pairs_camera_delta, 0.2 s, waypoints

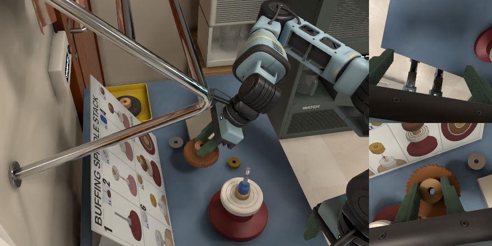R 43 56 910, -59 58 56, -7 -73 68, 33. L 230 224 558, -1 69 72, -34 -68 65, 110. Base. Camera 828, 2 -69 -72

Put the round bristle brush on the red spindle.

R: position x=+17 y=-15 z=-46 rotation rx=-0.1 ry=+1.7 rz=+1.9 grip=-33 | L: position x=+0 y=-1 z=-1 rotation rx=+0.0 ry=-0.1 rz=+0.1 | base forward=+0 left=+0 turn_left=+0.0
